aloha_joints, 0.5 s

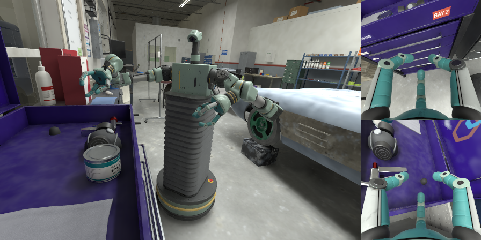R joints 75 42 -54 100 -154 77 -84, 701 -208 278, 84 24 -48, 33 -94 12, 58, tips 0 -37 147, 32 19 147, -32 19 147. L joints 36 61 -19 118 -117 69 -100, 538 261 198, 63 -59 -51, -57 -79 21, 37, tips 0 27 147, 23 -13 146, -23 -13 146. Torso joints 338. Camera 1188 506 427, -84 -43 -33, -47 88 5
[0.632, 1.064, -0.332, 2.054, -2.036, 1.203, -1.744, 0.26, 0.000, 0.027, 0.147, 0.023, -0.013, 0.146, -0.023, -0.013, 0.146, 1.314, 0.742, -0.948, 1.748, -2.690, 1.349, -1.459, 0.41, 0.000, -0.037, 0.147, 0.032, 0.019, 0.147, -0.032, 0.019, 0.147, 0.338]

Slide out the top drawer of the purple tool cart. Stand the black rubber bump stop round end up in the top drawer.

[0.879, 0.815, -0.597, 1.754, -2.215, 1.327, -1.723, 0.27, 0.000, 0.027, 0.147, 0.024, -0.013, 0.147, -0.024, -0.013, 0.147, 1.415, 0.600, -1.158, 1.481, -2.828, 1.359, -1.451, 0.41, 0.000, -0.037, 0.147, 0.032, 0.019, 0.147, -0.032, 0.019, 0.147, 0.336]
